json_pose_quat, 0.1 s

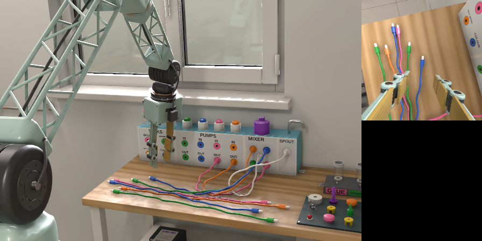R 939 127 104, 7 15 -99, 93 -37 1, 60. Camera -576 -621 761, 88 38 -29, 38 -92 -6
{"arm": {"position": [0.939, 0.127, 0.104], "rotation": [0.044, -0.825, -0.559, -0.071], "gripper": 0.060}}

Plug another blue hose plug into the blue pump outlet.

{"arm": {"position": [0.940, 0.133, 0.094], "rotation": [0.048, -0.821, -0.564, -0.070]}}
